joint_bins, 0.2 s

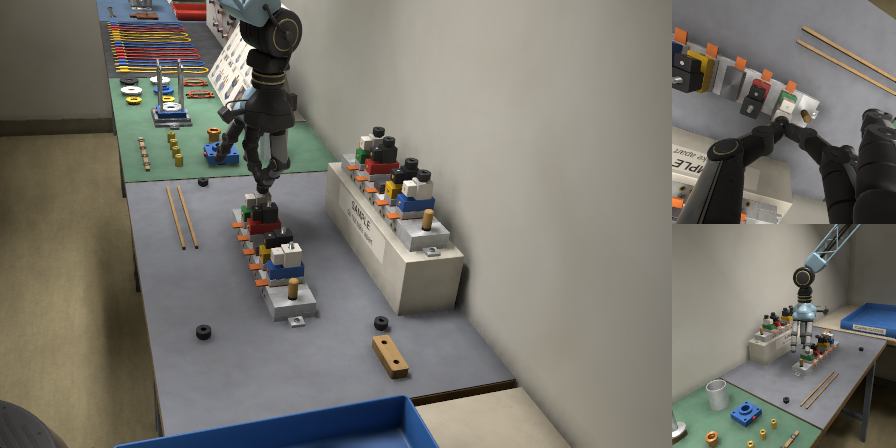R joints 49 40 34 106 -30 43 -88, 651 -247 138, 0 3 -100, 3 100 3, 0, tips 0 -13 175, 30 108 170, 0 10 178, -30 94 176. Torso joints 530. Camera -73 -1199 681, 62 63 -47, 74 -66 9

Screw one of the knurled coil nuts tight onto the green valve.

114 122 109 130 145 120 192 0 128 128 128 128 128 128 128 128 128 128 128 128 128
